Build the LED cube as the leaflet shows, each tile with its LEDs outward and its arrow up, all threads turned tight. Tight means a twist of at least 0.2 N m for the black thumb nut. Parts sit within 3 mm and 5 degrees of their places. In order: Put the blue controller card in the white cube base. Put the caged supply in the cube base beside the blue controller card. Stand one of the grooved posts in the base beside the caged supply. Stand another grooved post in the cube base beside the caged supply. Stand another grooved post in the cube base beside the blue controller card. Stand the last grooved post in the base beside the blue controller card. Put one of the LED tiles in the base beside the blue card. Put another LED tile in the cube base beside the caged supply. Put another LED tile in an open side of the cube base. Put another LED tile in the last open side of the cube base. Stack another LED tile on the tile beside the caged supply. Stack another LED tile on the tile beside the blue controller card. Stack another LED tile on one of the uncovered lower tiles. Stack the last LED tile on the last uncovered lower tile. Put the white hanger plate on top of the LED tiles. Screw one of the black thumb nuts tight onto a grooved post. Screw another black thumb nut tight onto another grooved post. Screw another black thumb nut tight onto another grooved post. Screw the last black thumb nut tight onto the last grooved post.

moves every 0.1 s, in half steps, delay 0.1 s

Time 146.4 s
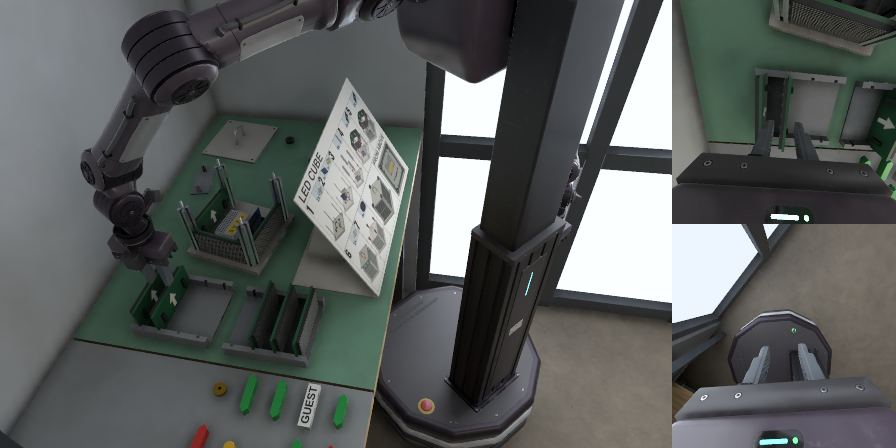C546 R621785489500600500560500420040e614643510 L397700411500600500597500476028e446574397

hold
hold
L503512498
L503528498
L503544500
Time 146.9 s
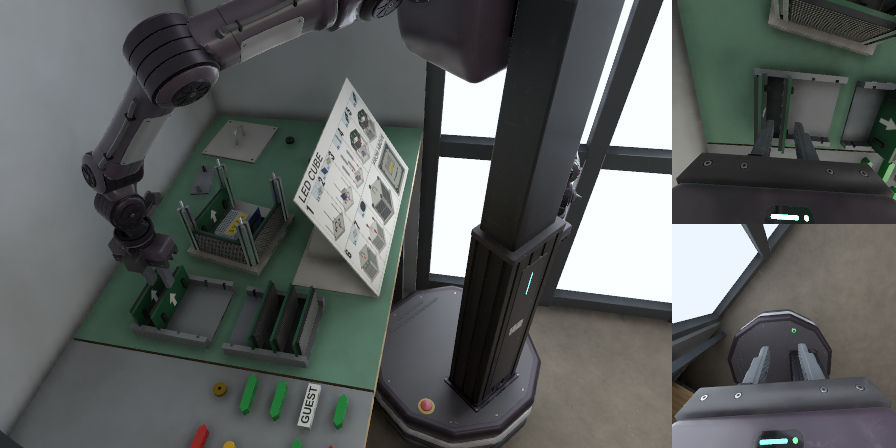C546 R621785489500600500560500420040e614643510 L397703410500600500597500476028e445575397

L501554502
L503546500498502501500
L503528500
L504510499
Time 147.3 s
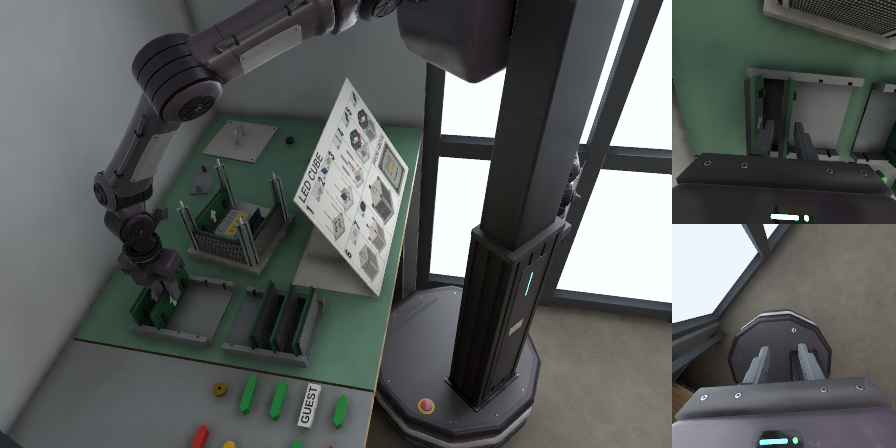C546 R621785489501600500560500420040e614643510 L397713411500600500597500475028e444584401

hold
hold
hold
L502498499500500500472
hold
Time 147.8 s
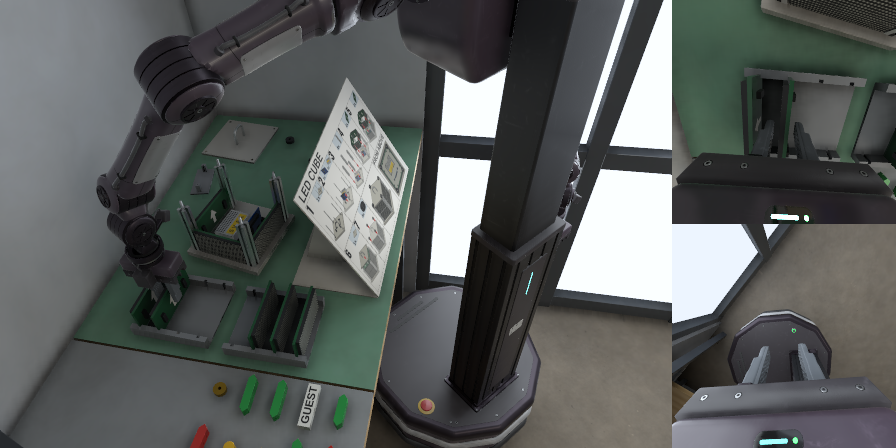C546 R621785489500600500560500420040e614643510 L397714411500600500597500475028e444585402

hold
hold
hold
hold
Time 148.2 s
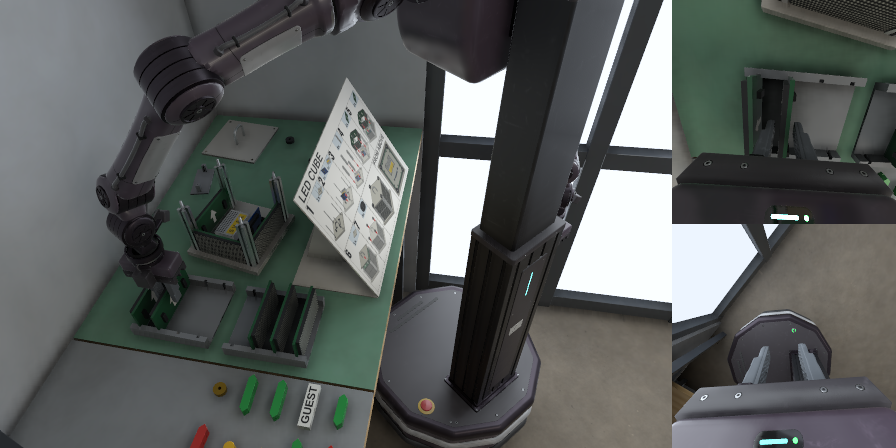C546 R621785489500600500560500420040e614643510 L397714411500600500597500475018e444585402

hold
hold
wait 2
L503484500
L503464500
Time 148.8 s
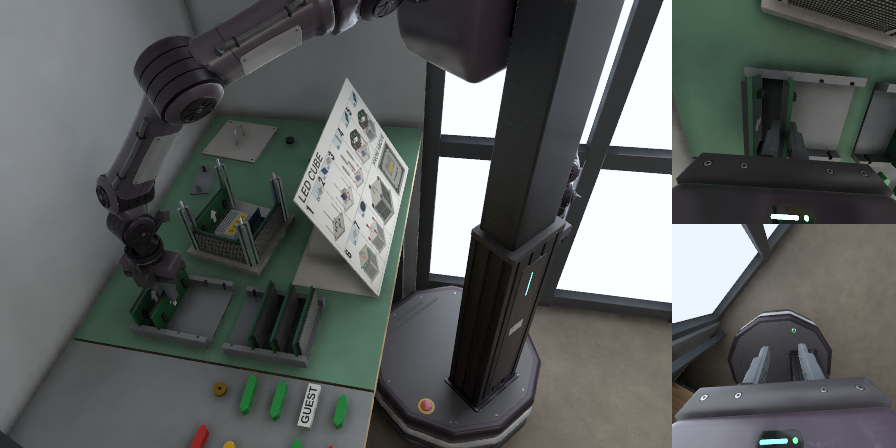C546 R621785489500600500560500420040e614643510 L397714411500600500597500475011e444585402

L504442502500502500500
L508426511500506500500
L519428531500522500500
L533436553502538499500
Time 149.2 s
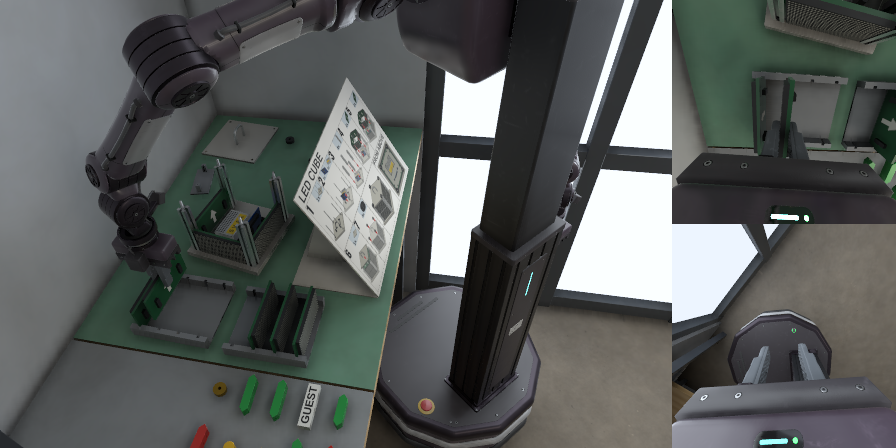C546 R621785489500600500560500420040e614643510 L398701412500600499596500471011e445576397

L542436573502552499500
L548430581500560500500
L551426586500562500500e513482481
L551426586500562500500e512490486
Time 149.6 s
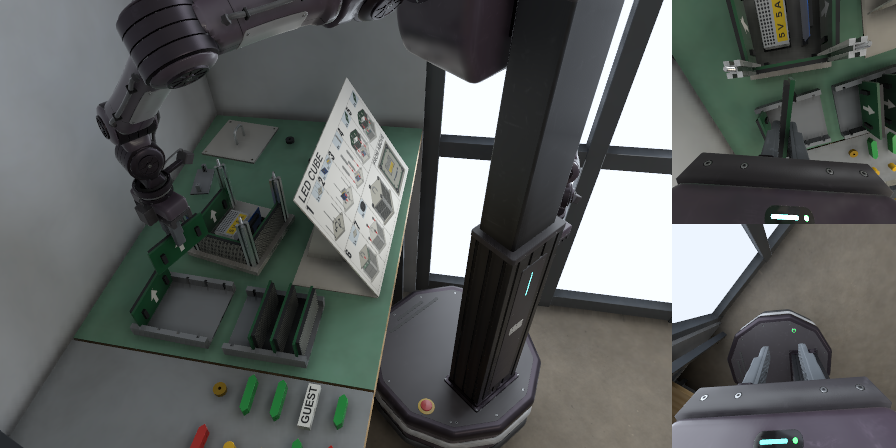C546 R621785489500600500560500420040e614643510 L407686429500600500576500435011e448566393

L550428587502562499500
L553434585499564498500
L553452595500568500500
L557472602502572499500
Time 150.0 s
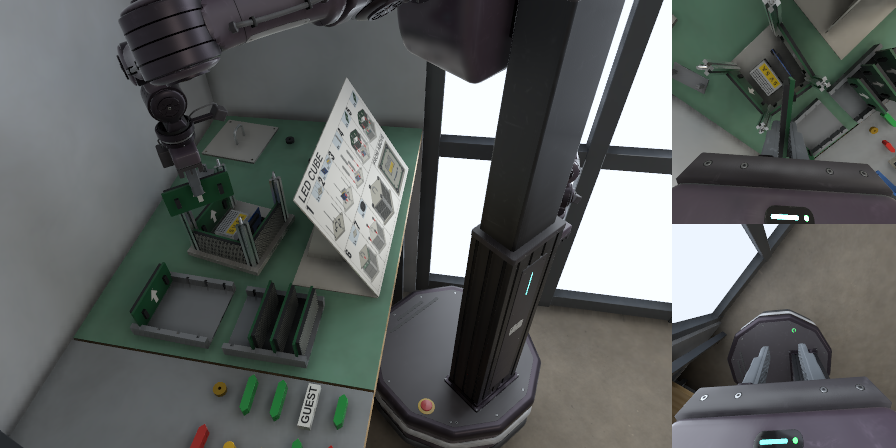C546 R621785489500600500560500420040e614643511 L418671448499600500535500406011e450565391

L561488604499574498500
L559496600500572500500
L549498586500562500500
L539502565500548500500
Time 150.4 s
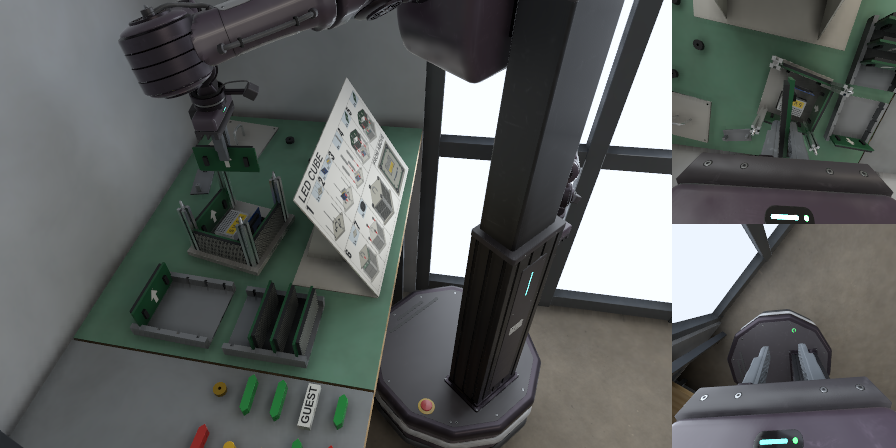C546 R621785489500600500560500420040e614643511 L430669471500600500480500402011e443575401

L526518540502530499500
L517532520502514499500
L509534506
L503528500501502502500
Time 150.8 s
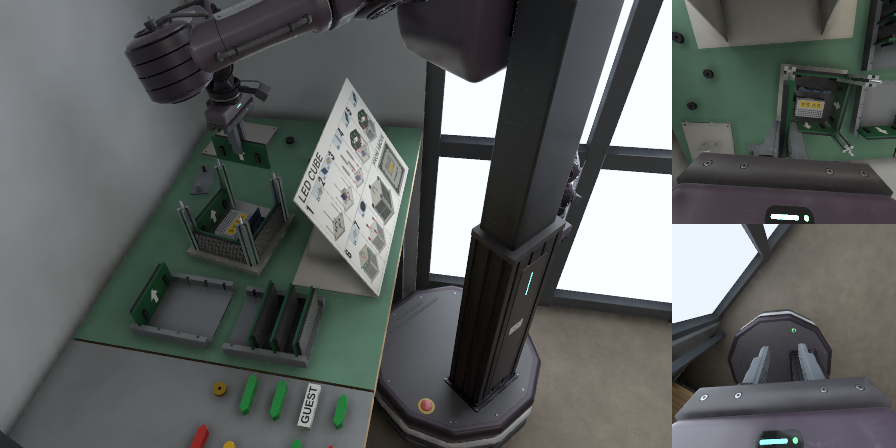C546 R621785489500600500560500420040e614643511 L435674479501600500461500408011e440582409

L502514499
hold
L503498500
hold
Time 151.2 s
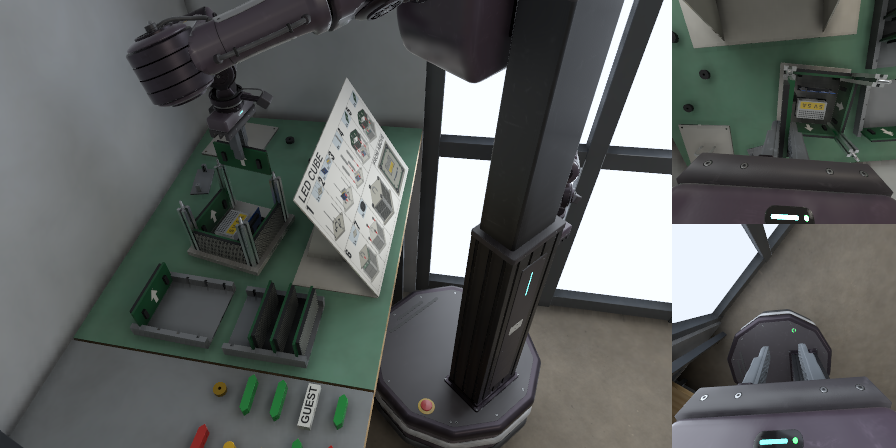C546 R621785489500600500560500420040e614643511 L435677479500600500461500408011e440583410

hold
L502500499
L504502499
L504506499
L503508500
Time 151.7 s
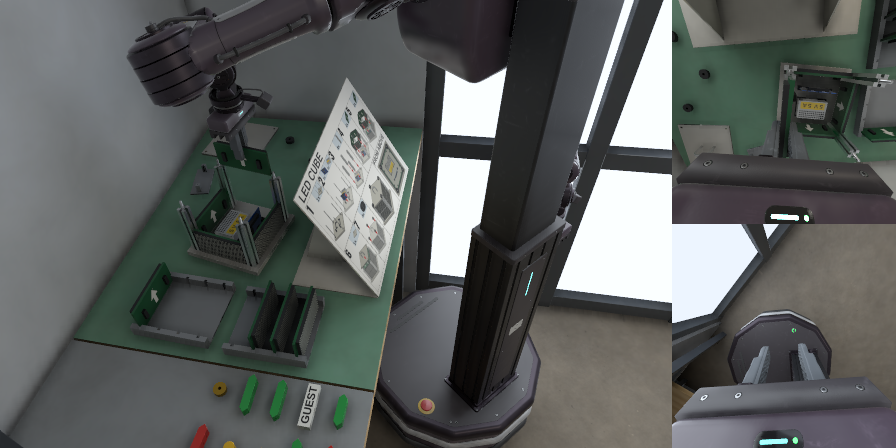C546 R621785489500600500560500420040e614643511 L435678479500600500461501408011e440583410

L502508499
L504506499498500501500
L504502499
hold
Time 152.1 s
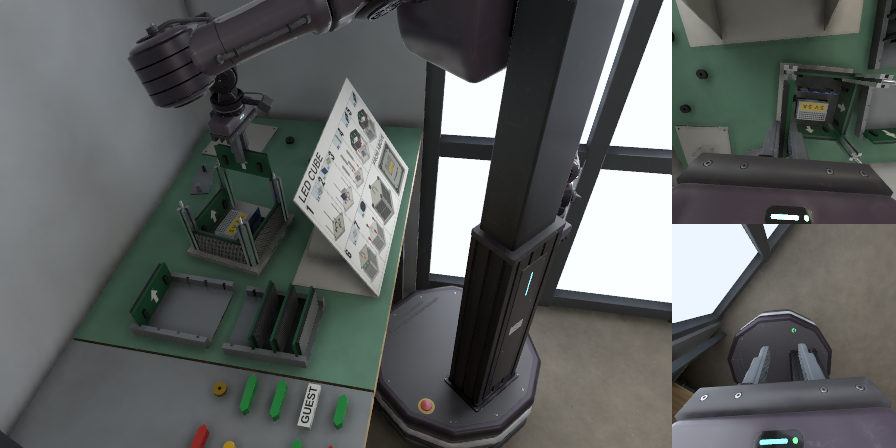C546 R621785489500600500560500420040e614643511 L435680479500600500461500408011e440584410

hold
L502508499
L503522500
L503542500
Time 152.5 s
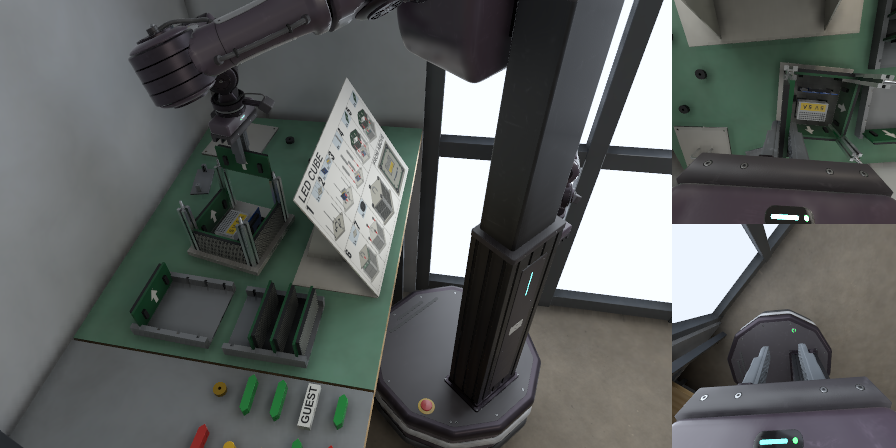C546 R621785489500600500560500420040e614643511 L435681479500600500461500408011e440585411

L503558500
L503568500e498520518
L502570499
L502568499
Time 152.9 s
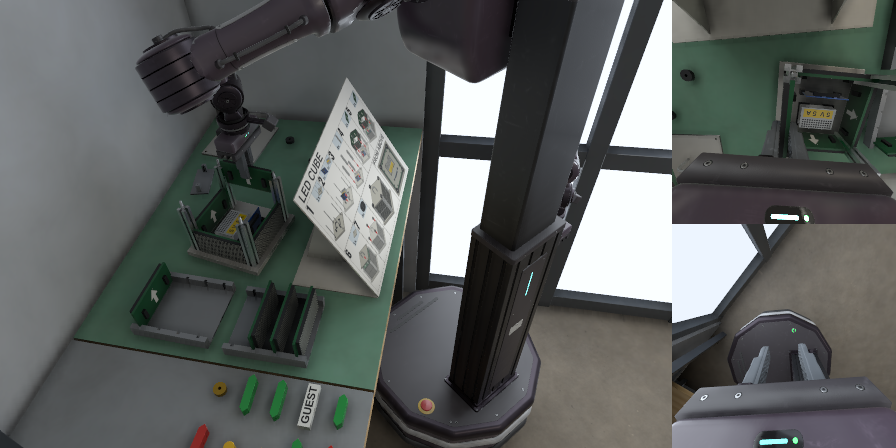C546 R621785489500600500560500420040e614643511 L435693479500600499461500408011e440589414

L503564498
L502548499
L503534498
L504522499
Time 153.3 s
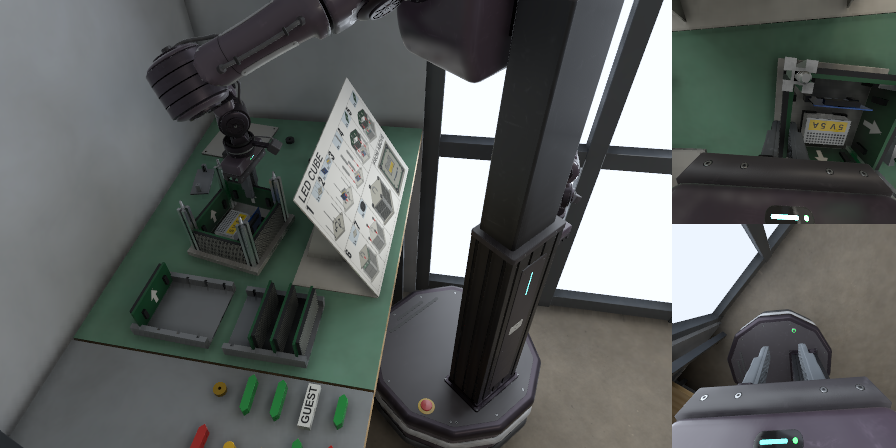C546 R621785489500600500560500420040e614643510 L435707479500600500461500408011e440595418

L503514500
hold
hold
hold
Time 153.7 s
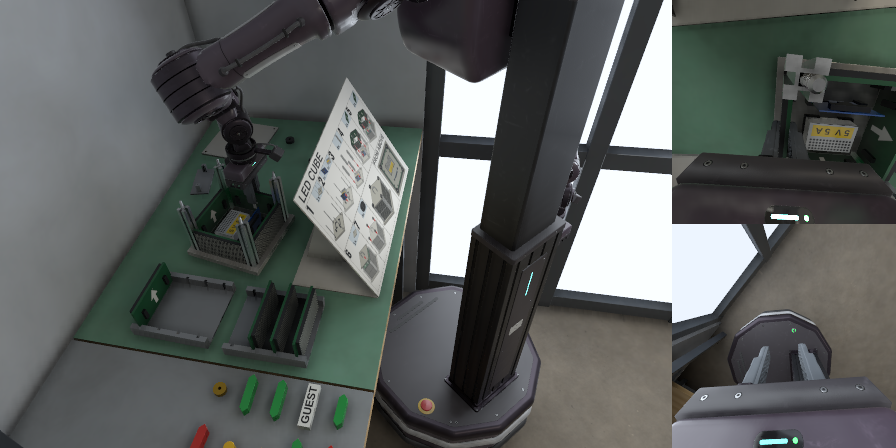C546 R621785489500600500560500420040e614643510 L435711479500600500461500408011e441597419

hold
L502500499500500500513
hold
hold
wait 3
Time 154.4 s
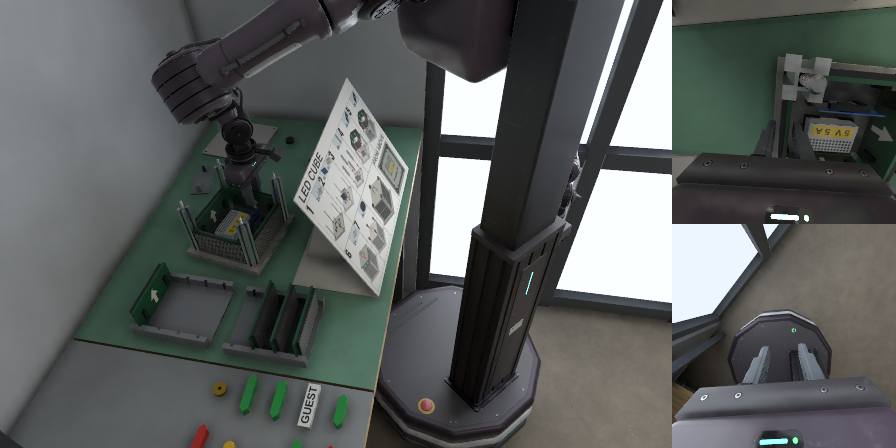C546 R621785489500600500560500420040e614643510 L435711479500600500461500408024e441597419

hold
hold
L503486500500500500504
L503470500
L502452499500498500500
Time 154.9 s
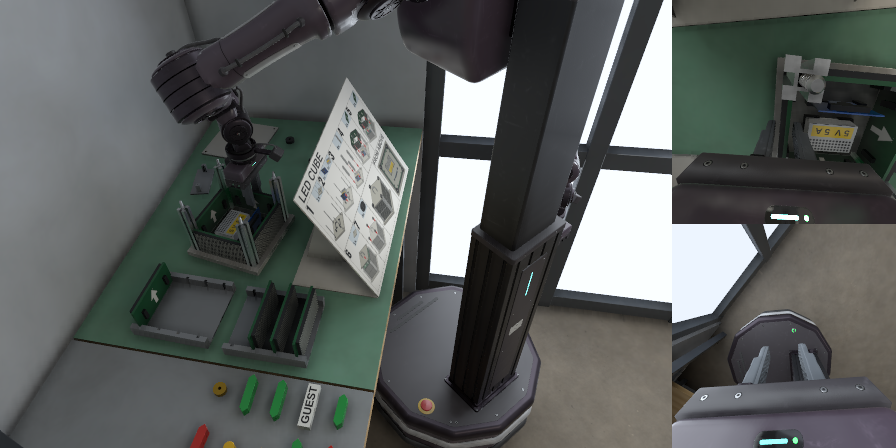C546 R621785489500600500560500420040e614643510 L435710479500600500461500408024e441597419

L501442492500496500500
L499456474500486500500
L494476453500474500500
L486490429500460500500
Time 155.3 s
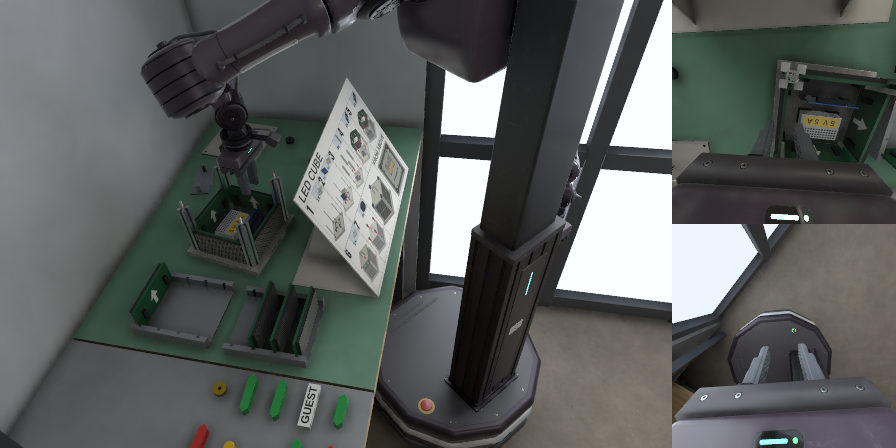C546 R621785489500600500560500420040e614643510 L435700476500600500466500406028e440591414

L478494410500448500500
L470494399500440500500
L460492396500434500500
L453492399500432500500
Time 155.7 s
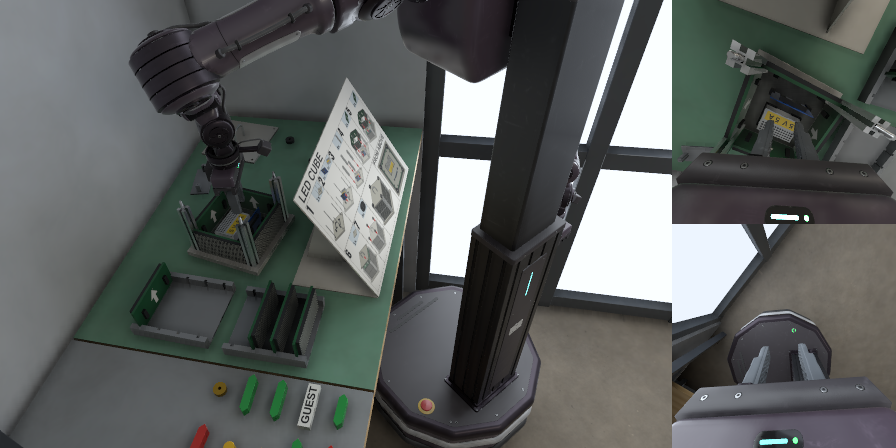C546 R621785489500600500560500420040e614643510 L429699457500600500503500400028e443581402

L444494405500432500500
L435494409500432500500
L429492413500432500500
L422492421501434502500
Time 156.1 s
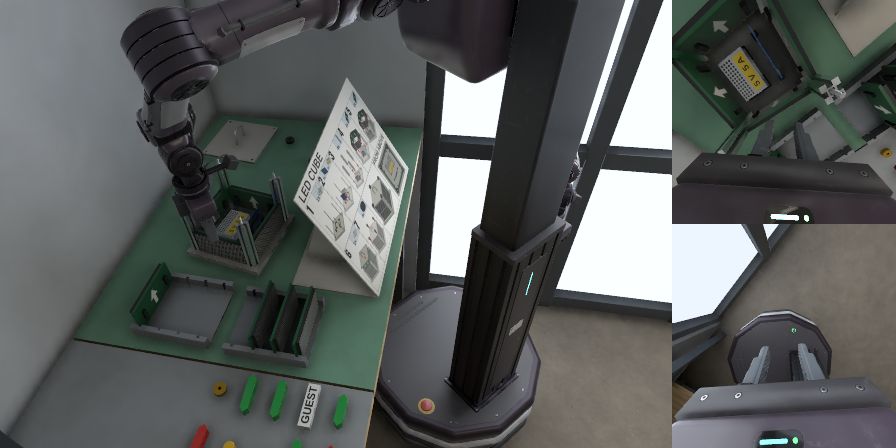C546 R621785489500600500560500420040e614643510 L416697436500600500553500415028e446572396

L416492427501434502500
L416494437500438500500
L421496448500446500500
L436500462498458501500
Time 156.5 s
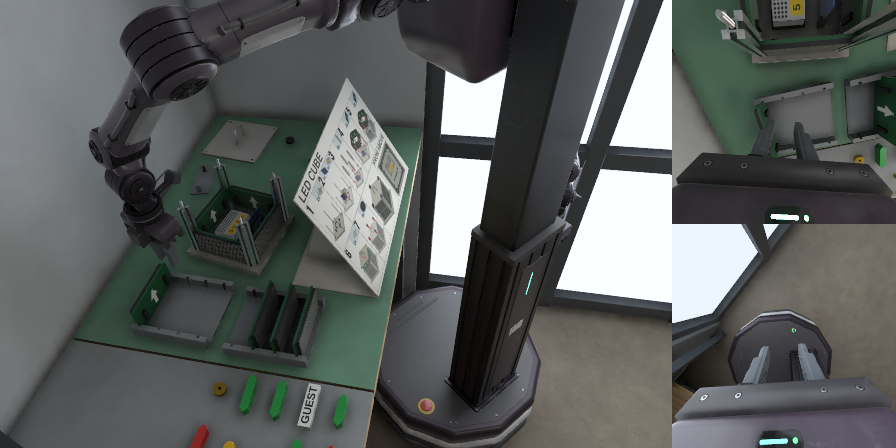C546 R621785489500600500560500420040e614643510 L398696420500600501588500452028e446573397

L453506475498470501500
L476516487498482501500
L494522495
L502514499
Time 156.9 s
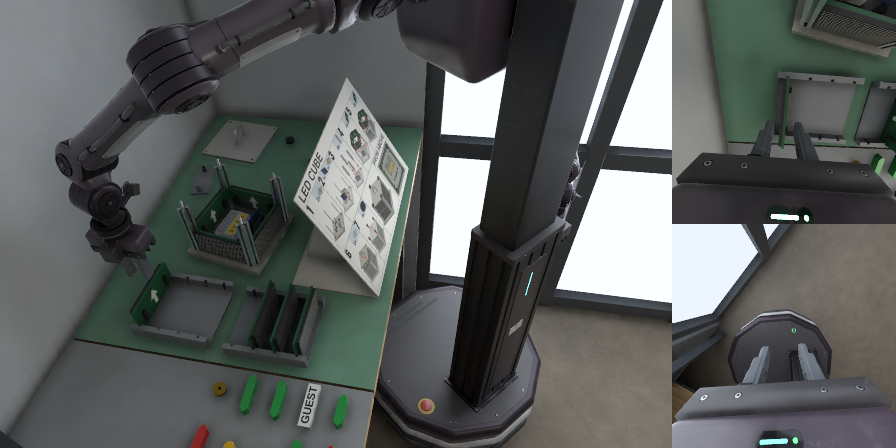C546 R621785489500600500560500420040e614643510 L386698413500600500597500475028e444581401

hold
hold
hold
hold
L502512499
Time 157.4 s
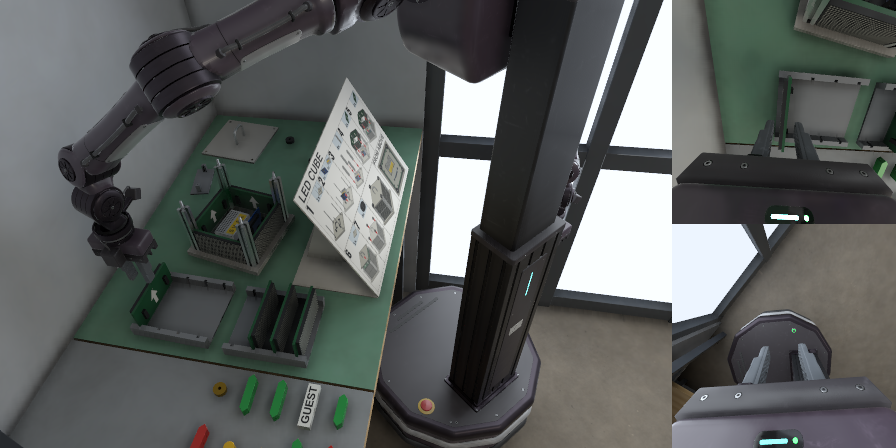C546 R621785489500600500560500420040e614643510 L386700413500600500597500476028e443583402

L502528499
L503544500
L503552500
L504544499
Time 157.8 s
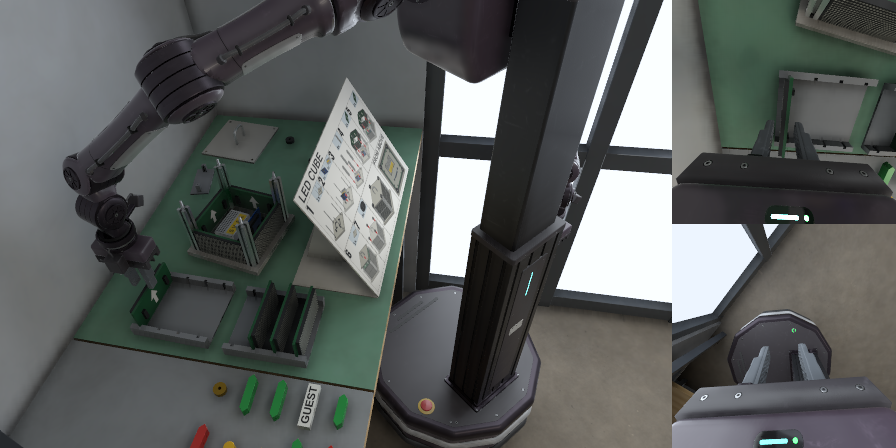C546 R621785489500600500560500420040e614643510 L386707413500600500597500476028e443588405

L504528499
L503512498
hold
L502496499
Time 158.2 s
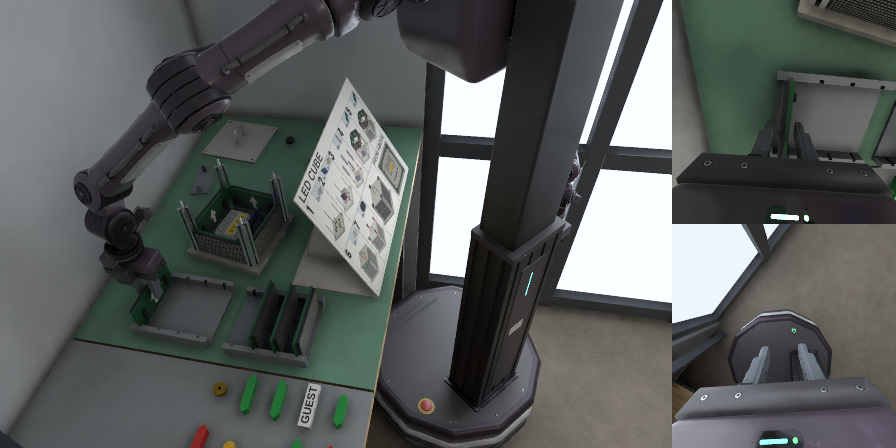C546 R621785489500600500560500420040e614643510 L386714413500600500597500475028e443594409

hold
L503496500500500500472
hold
hold
hold
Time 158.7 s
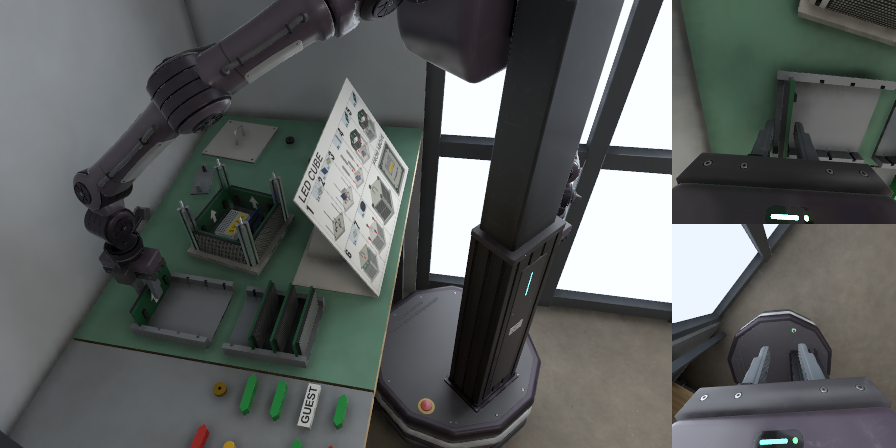C546 R621785489500600500560500420040e614643510 L386714413500600500597500475023e443594409

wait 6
L503498498
hold
hold
hold
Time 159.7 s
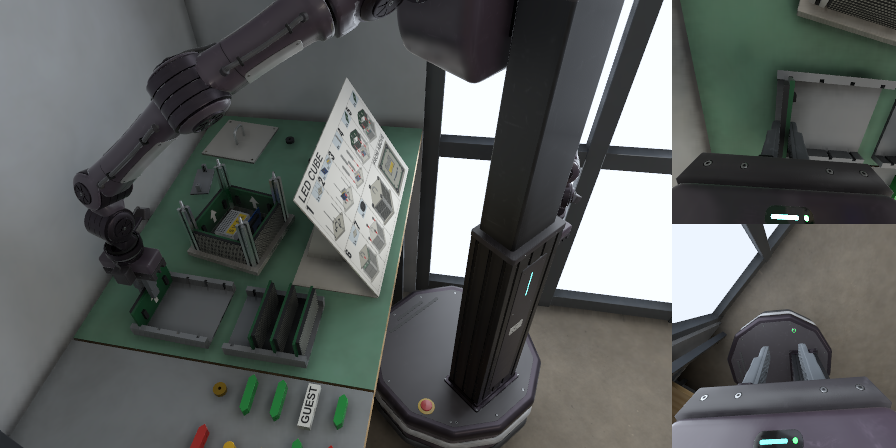C546 R621785489500600500560500420040e614643510 L386714413500600500597500475011e443594409

hold
L503484500
L504468502
L504446502
L503430510
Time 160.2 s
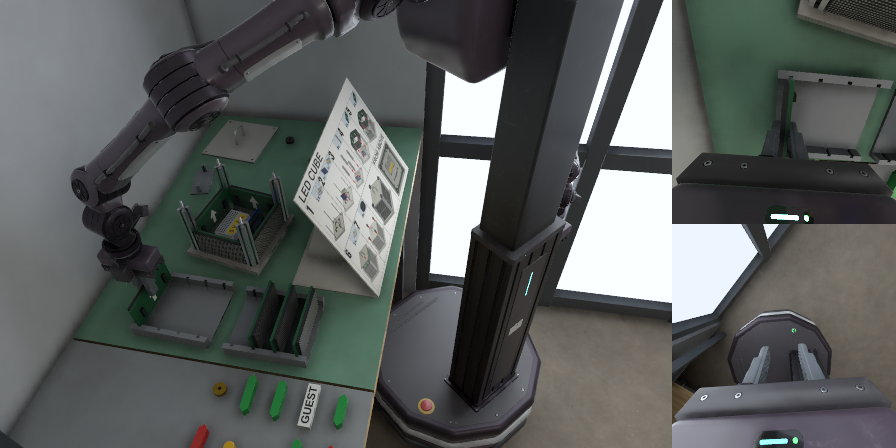C546 R621785489501600500560500420040e614643510 L386711413500600500597500475011e443591407

L495430538502502499500
L493440569502504499500
L496442591500506500500
L502440599500508500500
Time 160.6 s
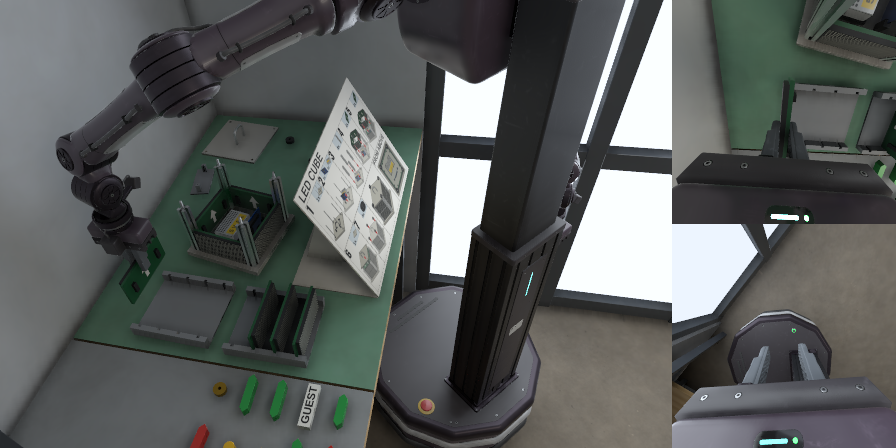C546 R621785489500600500560500420040e614643510 L385697421500600500597500474011e443583404

L513440598500508500500
L527438596500506500500
L540436591500506500500e495484506
L551436586500508500500
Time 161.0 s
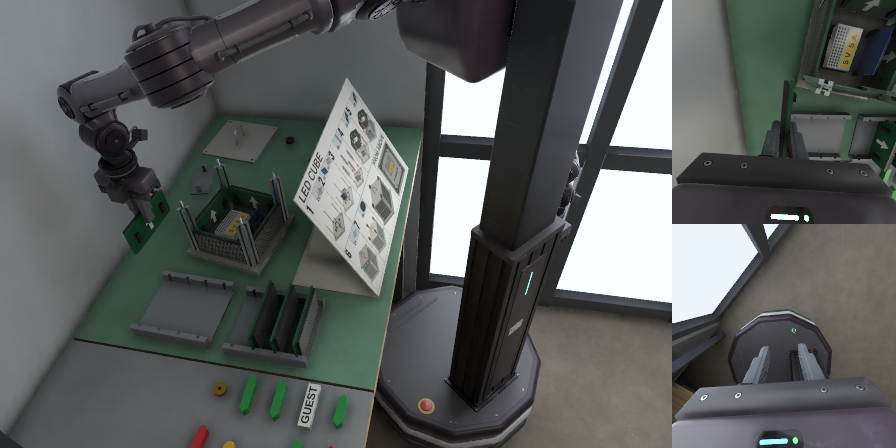C546 R621785489500600500560500420040e614643510 L387684444500600500595500469011e441581405

L562440581502508499500
L571448572502508499500
L572464559500506500500
L566486544500504500500
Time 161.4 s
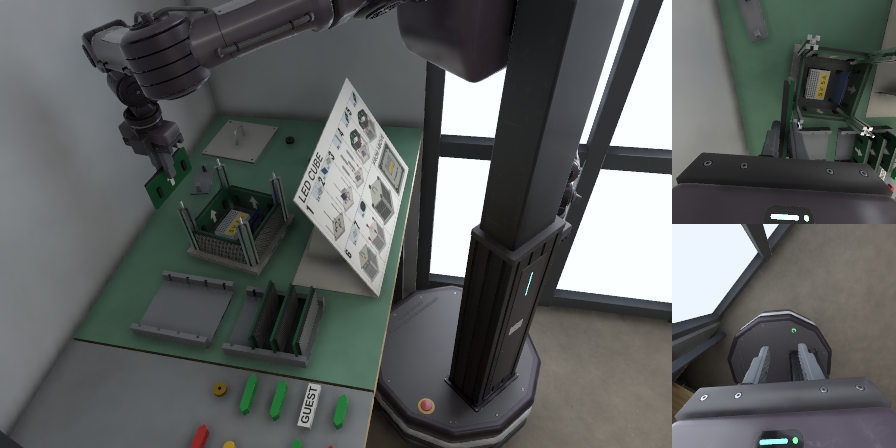C546 R621785489500600500560500420040e614643510 L400671462500600500593501463011e441578405

L544514528
L521534512
L508536504
L503526500500502500500
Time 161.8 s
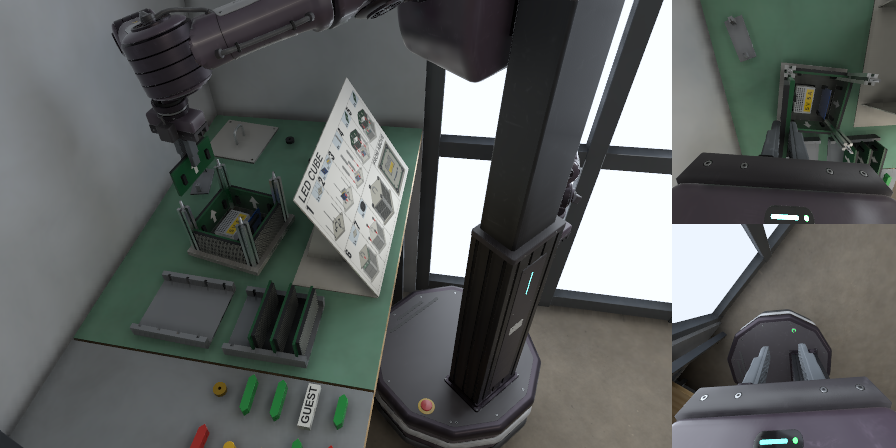C546 R621785489500600500560500420040e614643510 L410673468500600500592500461011e441579406

L504512499
L504502499500500500500
hold
hold
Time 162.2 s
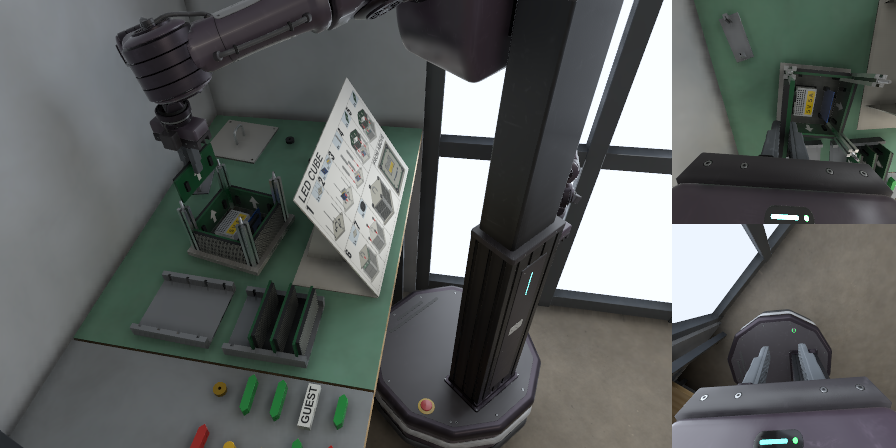C546 R621785489500600500560500420040e614643510 L410677468500600500592500461011e440581407

hold
L503500500
L503502500
L503504500
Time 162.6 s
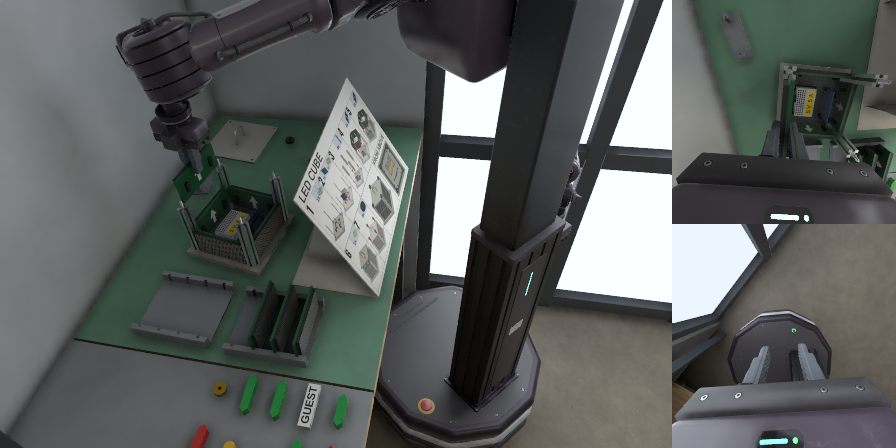C546 R621785489500600500560500420040e614643510 L410677468500600500592500461011e440581407

L503506500
L504508499
L503506498
L502502499
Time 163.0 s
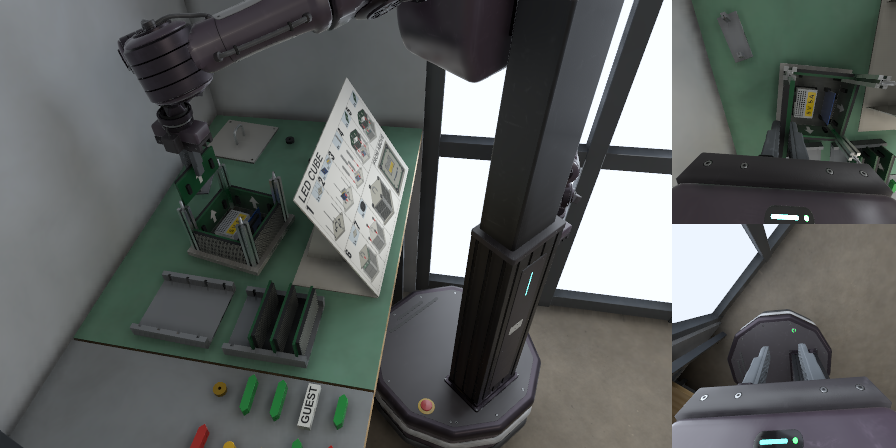C546 R621785489500600500560500420040e614643510 L410679469500600500592500461011e440581408

hold
hold
hold
L504508499
L504522499
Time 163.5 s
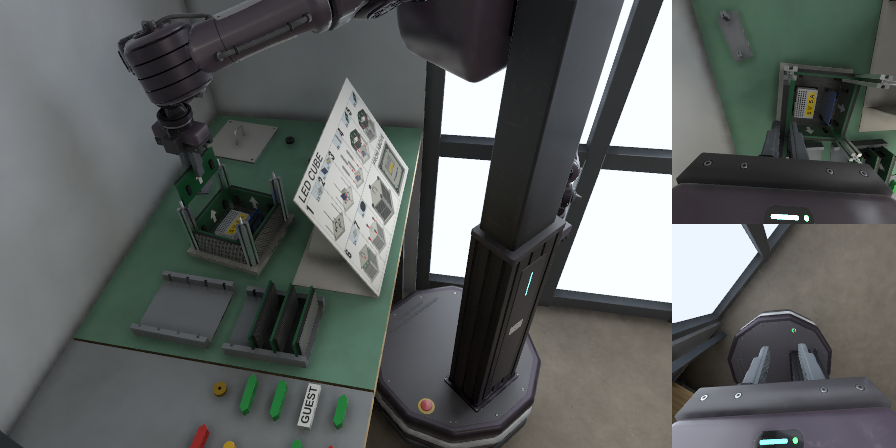C546 R621785489500600500560500420040e614643510 L410680469500600500592500461011e440582408

L503540500
L502554499
L502548499
L503534500
